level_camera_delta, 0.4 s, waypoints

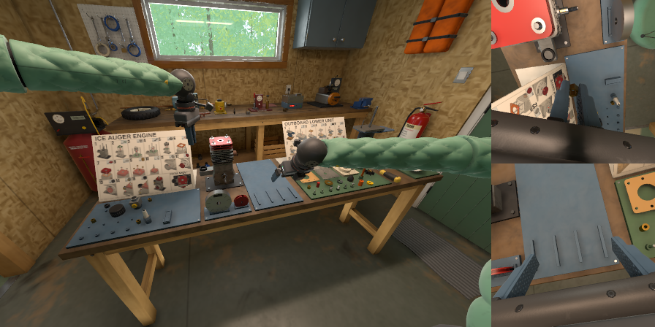R 170 392 562, -14 82 55, 97 0 25, 106. L -216 254 616, 0 100 -1, -16 -1 -99, 12. Base. Camera 517, 0 50 86, 100 0 0

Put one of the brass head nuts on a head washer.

R500500500 L563495540500469500495 B500500500
